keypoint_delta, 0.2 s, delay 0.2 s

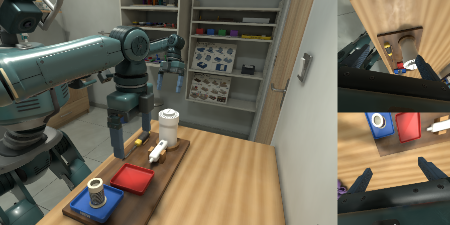R -72 255 395, 0 100 0, 38 0 93, 110. L 7 291 866, -14 93 -34, 72 -15 -68, 110. Base. Camera 508, 1 43 90, 100 -3 0

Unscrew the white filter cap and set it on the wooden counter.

R500500500 L510486403404489482584521554 B500500500
